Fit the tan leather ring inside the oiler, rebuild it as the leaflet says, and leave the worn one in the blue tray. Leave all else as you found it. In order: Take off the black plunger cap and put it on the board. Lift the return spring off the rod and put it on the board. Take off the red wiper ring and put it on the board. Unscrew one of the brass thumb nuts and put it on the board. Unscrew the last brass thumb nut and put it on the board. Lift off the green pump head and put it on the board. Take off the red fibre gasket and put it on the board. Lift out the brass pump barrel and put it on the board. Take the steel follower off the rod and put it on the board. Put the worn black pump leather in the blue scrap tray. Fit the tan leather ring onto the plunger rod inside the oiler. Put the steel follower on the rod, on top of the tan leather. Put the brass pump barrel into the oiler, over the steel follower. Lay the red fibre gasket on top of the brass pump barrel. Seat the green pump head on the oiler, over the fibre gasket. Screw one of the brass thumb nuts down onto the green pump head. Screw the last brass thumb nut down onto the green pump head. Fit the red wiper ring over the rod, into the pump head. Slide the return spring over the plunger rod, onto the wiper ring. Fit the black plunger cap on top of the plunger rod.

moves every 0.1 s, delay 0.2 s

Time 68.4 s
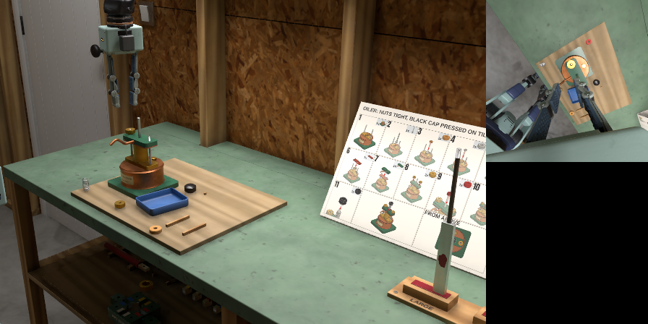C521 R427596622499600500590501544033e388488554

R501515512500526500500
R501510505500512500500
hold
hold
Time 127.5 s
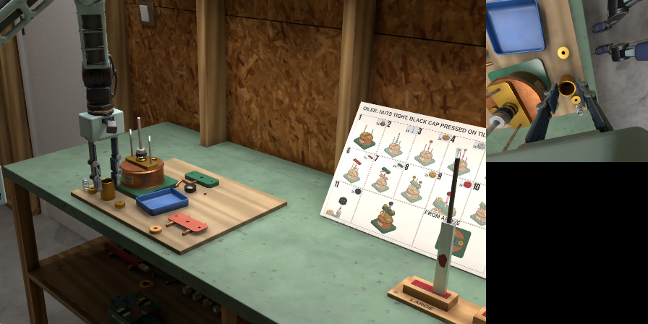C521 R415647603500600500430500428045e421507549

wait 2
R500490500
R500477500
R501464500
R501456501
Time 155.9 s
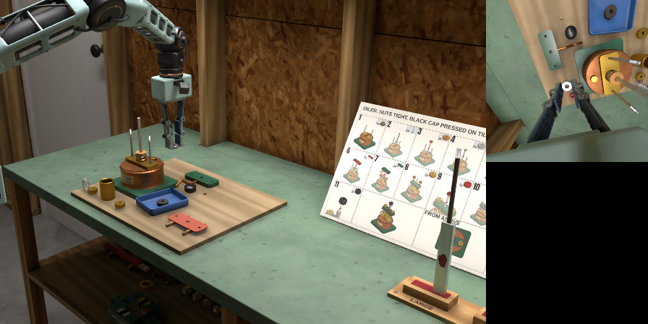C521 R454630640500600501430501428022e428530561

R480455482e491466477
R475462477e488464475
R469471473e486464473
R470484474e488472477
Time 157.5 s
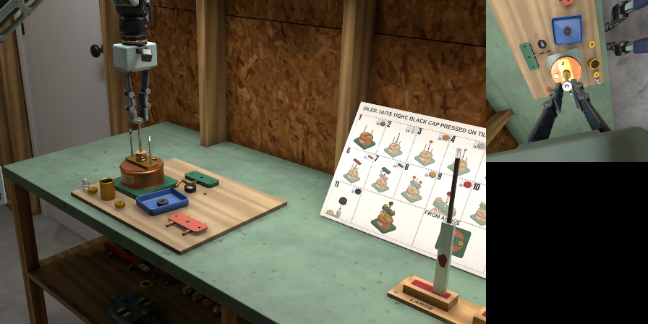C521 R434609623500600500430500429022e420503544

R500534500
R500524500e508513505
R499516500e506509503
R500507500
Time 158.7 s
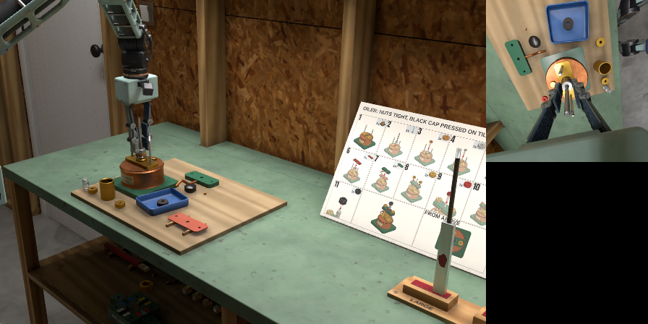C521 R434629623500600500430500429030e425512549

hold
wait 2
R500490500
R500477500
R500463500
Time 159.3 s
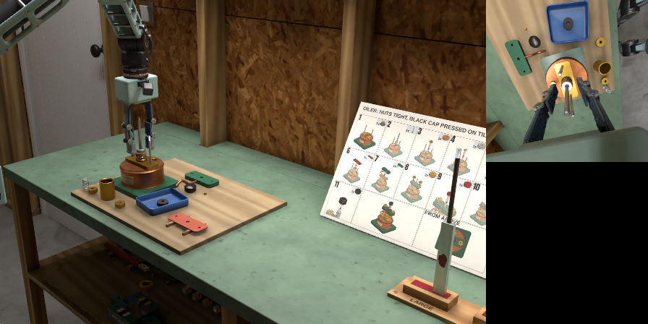C521 R434629623500600500430500429048e425512549

R501456500
R501454500
R499458499
R493470493
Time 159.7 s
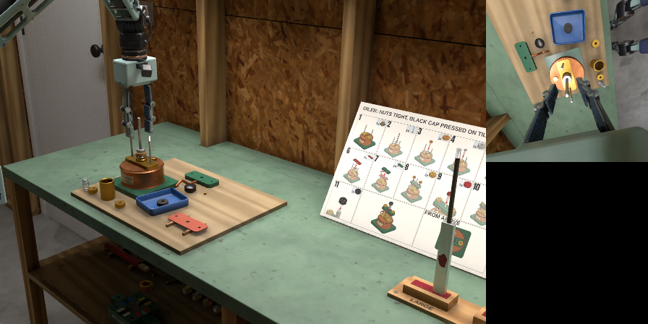C521 R434615623501600500430501429048e422505545

R487482486
R477495477e490484482
R471508471
R471522471
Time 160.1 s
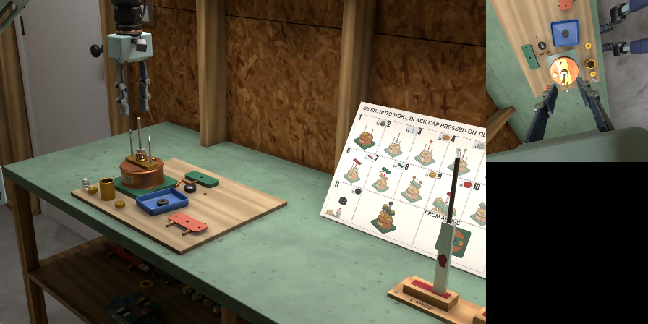C521 R432601620500600501430501429048e416497539

R475533474
R481541480
R486543486
R490546490
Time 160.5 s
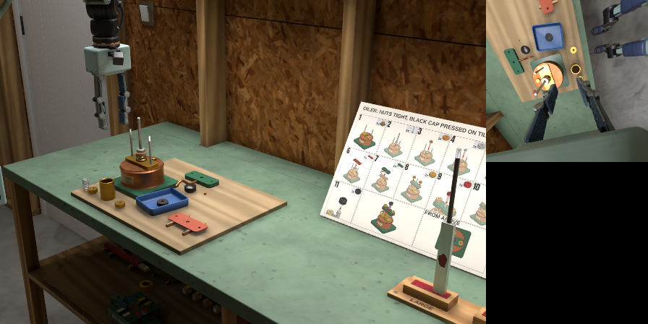C521 R420609608501600501430501429048e412492534

R493545494
R497535497
R499524499
R500511499
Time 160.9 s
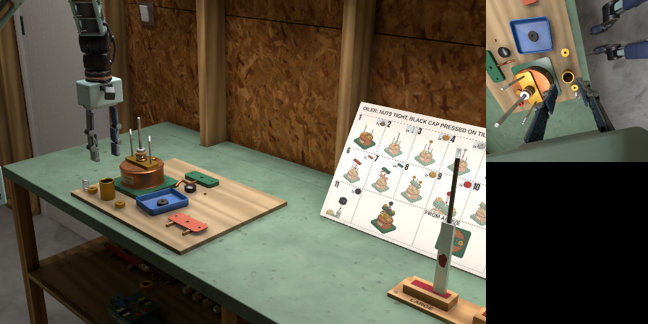C521 R415629603500600500430500429048e416497540

R500503500
hold
R500500500
R500501500
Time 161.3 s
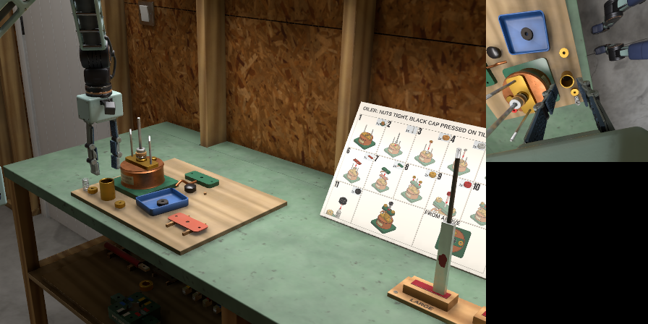C521 R415635603500600500430500429048e417500543

R500508500
R500516500
R500521500e509514510
R500522500e508515510
R500518500e505511509
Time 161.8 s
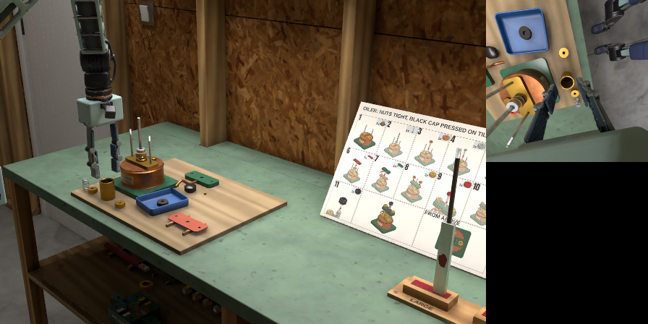C521 R415639603500600500430500429048e418502545

R500512500e502506507
Re500502504
R500501500
hold
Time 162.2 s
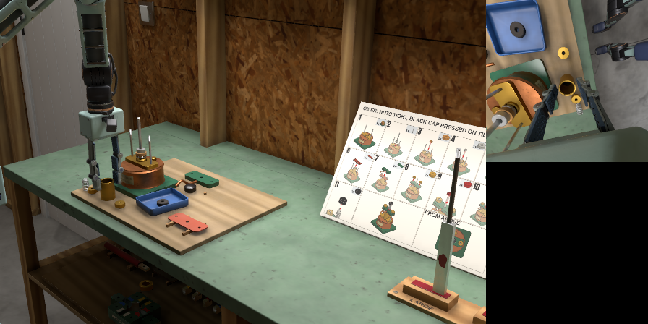C521 R415646603500600500430500429048e421507549

hold
R500500500500500500460
R500500500500500500460
R500500500500500500460
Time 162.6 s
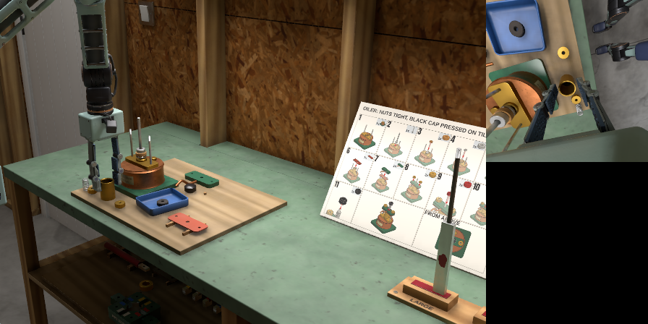C521 R415647603500600500430500429048e421507549

R500500500500500500460
hold
hold
R500498500
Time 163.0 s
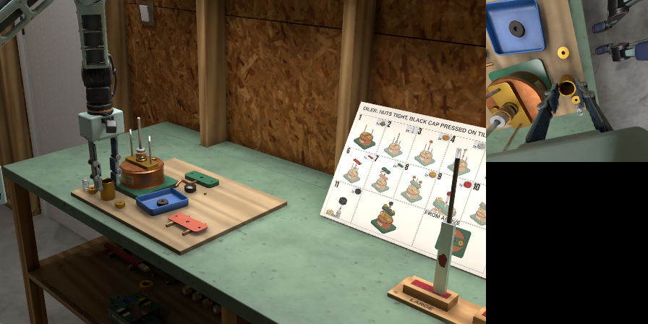C521 R415647603500600500430500429037e421507549

R500489500
R500477500
R501463501
R503454502
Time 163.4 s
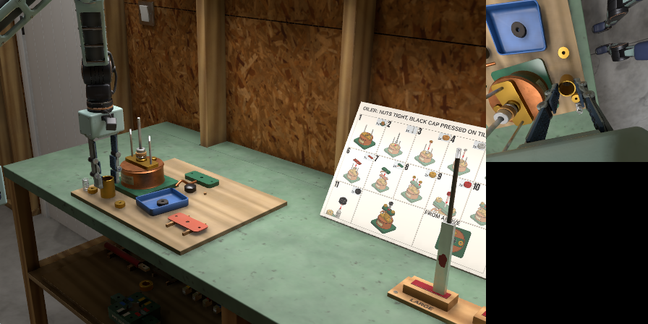C521 R415644603500600500430500429037e420506548

R505450505
R507449507
R509451510
R513451514
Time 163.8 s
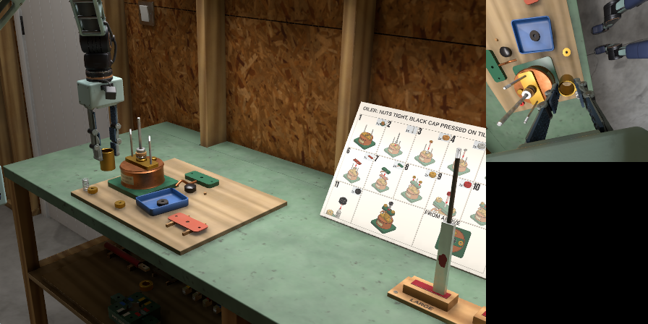C521 R416624604500600500430501429037e416496539

R518455518
R522459522e504503500
R525468526
R528477529500499500500
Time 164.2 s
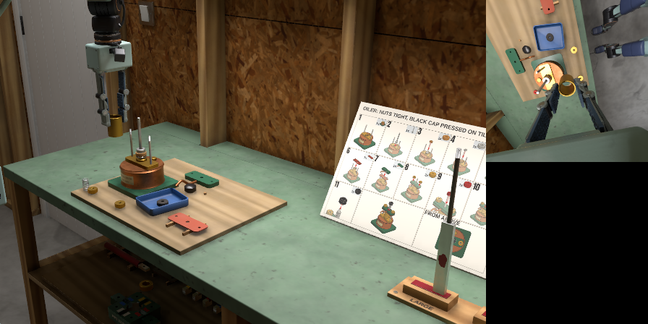C521 R423603611500600500430500429037e412491534

R524487525
R517496518
R508500509
hold
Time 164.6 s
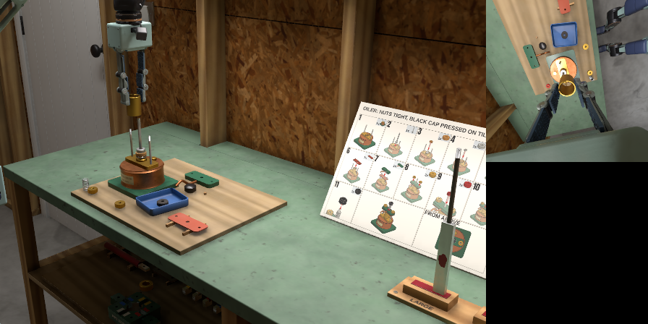C521 R433595621499600499431499428037e416497539

hold
hold
R500505500
R500511500
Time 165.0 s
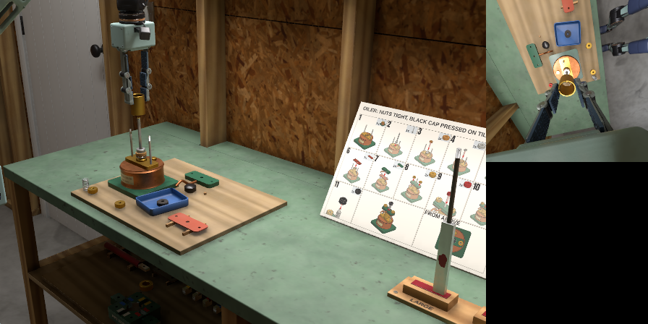C521 R434595623500600500431500428037e417498541

R500516500
R500519500
R500526500
R500533500
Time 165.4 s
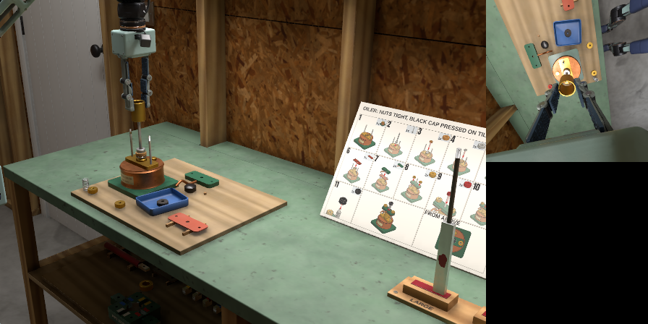C521 R434600623500600500431500428037e418500541

R500536500
R500534500
R499527500e508513506
R500519500
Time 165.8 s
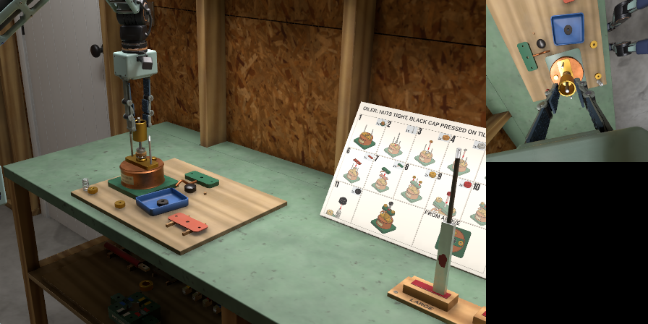C521 R434615623500600500430500428037e421504545

R501516500
R500516500
R500514500
R500510500
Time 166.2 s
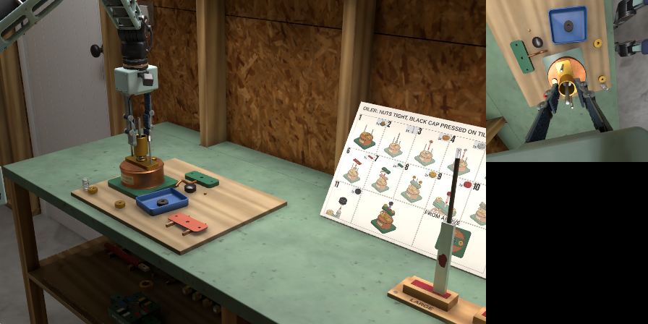C521 R434624623500600500431500428037e424509547

R499505500
hold
hold
R500501500500501501515
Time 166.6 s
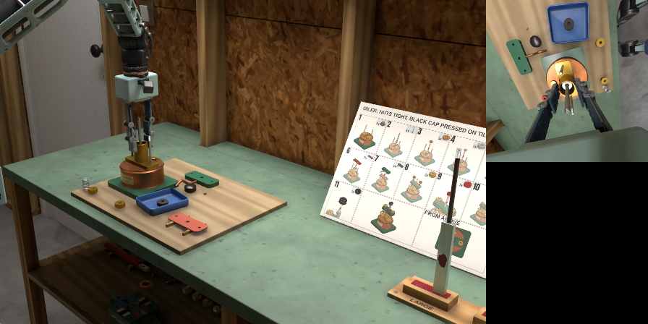C521 R434628623500600500431500428037e425511549

hold
R500501500500500500500
hold
hold
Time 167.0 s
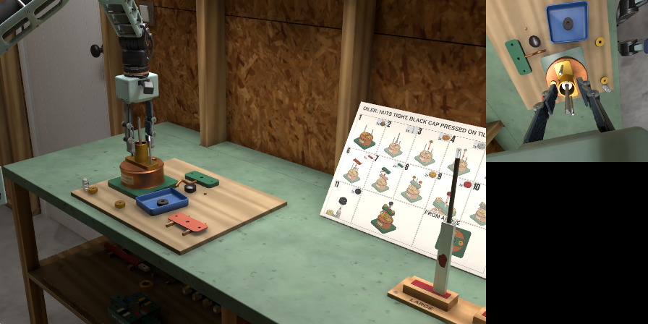C521 R434628623500600500430500429052e425512549

hold
R500488500
R500476500
R500462500
R501456499
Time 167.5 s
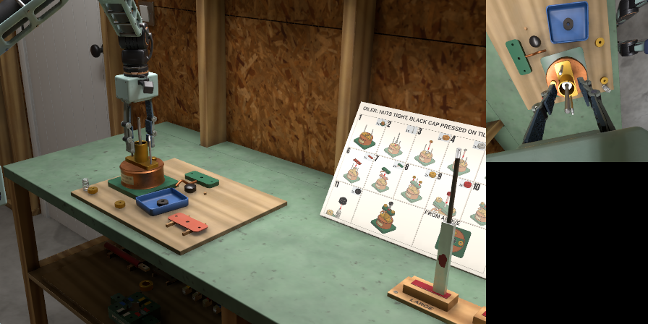C521 R434626623500600500430500428052e424511548

R501456500
R501465498
R506475491e498491486
R513483480
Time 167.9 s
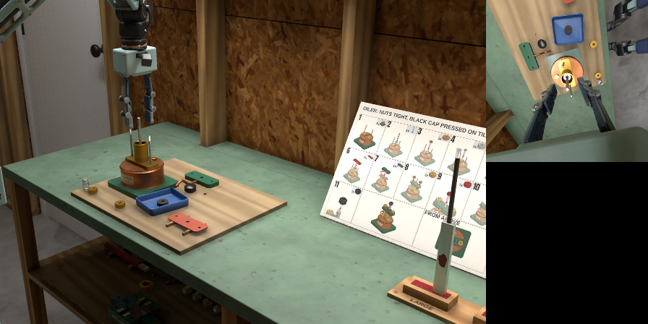C521 R435609623500600501430501428052e420503543

R520491467
R525496458
R528502454
R529507453
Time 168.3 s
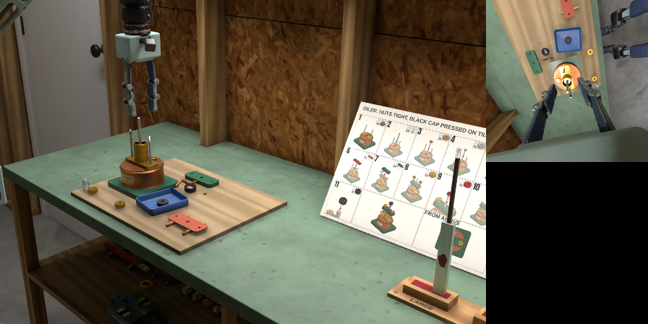C521 R439601614500600500430500428052e419498535

R529511454
R527515455e506501473
R526520456e509504474
R525524458e510507477
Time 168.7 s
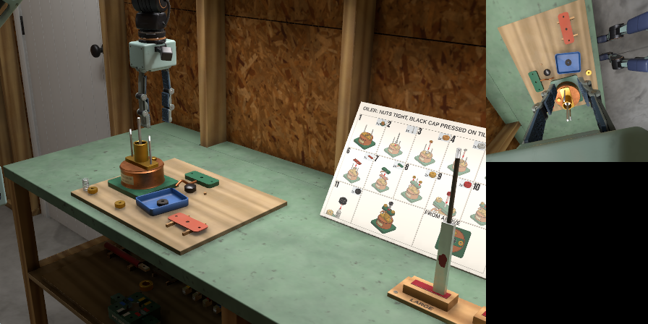C521 R452603594500600500430500428052e420495522

R524529462
R522534465
R519540470
R516545474500500499500
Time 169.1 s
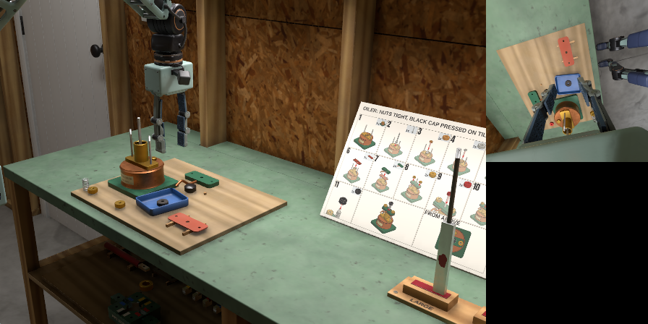C521 R463613576499600500430500428052e424498511

R511548482
R507548487
R504538493
R502527497
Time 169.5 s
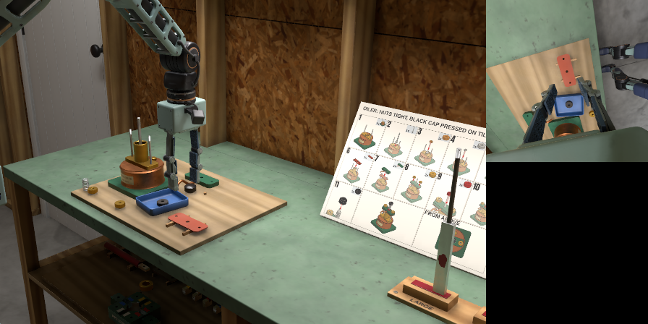C521 R470633565499600500430500428052e432507508

R500514499e506510501
R500504501e502504498
R500500500e501501499
Re500499501
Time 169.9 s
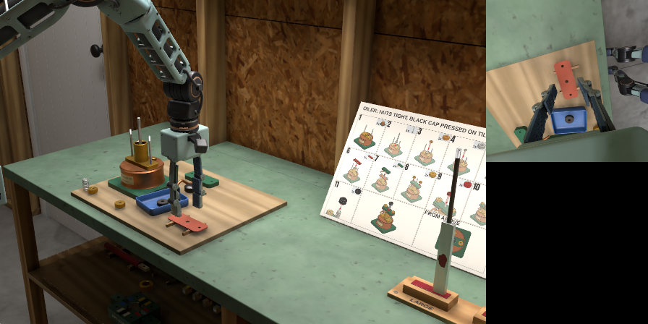C521 R471645563500600500430500428052e437514510

hold
R500502500
R500510500
R500519500
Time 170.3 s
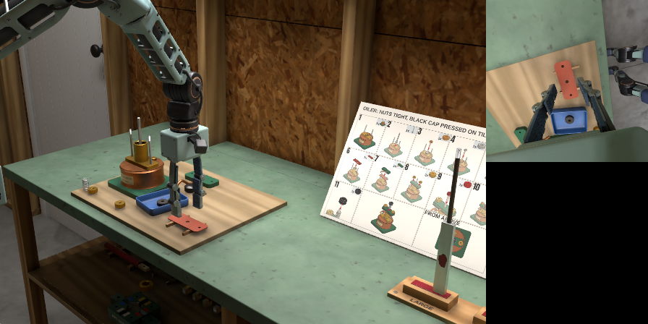C521 R471645563500600500430500428052e437514509

R500519500
R500514500
R500507500
hold
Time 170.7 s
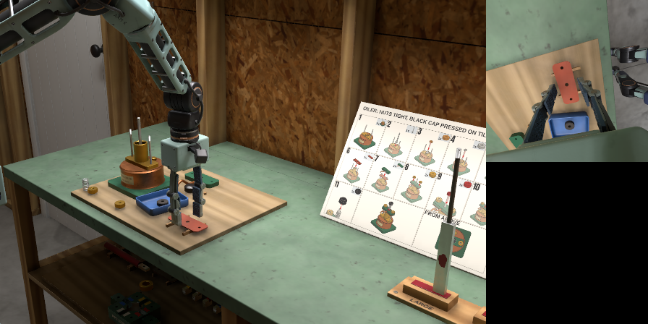C521 R471651563500600500430500428052e439517511

hold
R500500500500500500460
R500500500500500500460
R500500500500500500460
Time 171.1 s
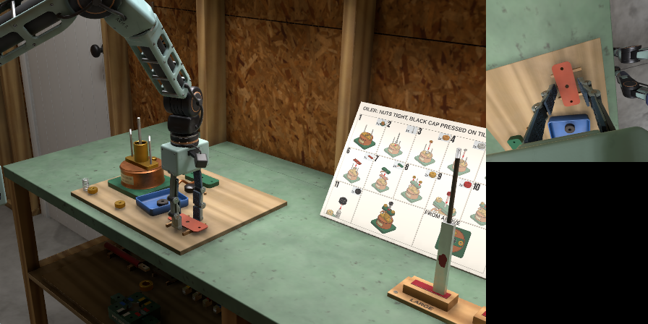C521 R471653563500600500431500428052e440518512

R500500500500500500460
R500500500500500500490
R500500500500500500490
R500498500500500500490
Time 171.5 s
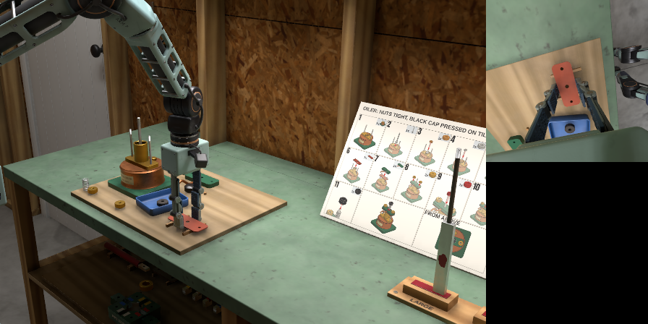C521 R471653563500600500431500428041e440518512

R500489500
R499478501
R498465504
R496455508
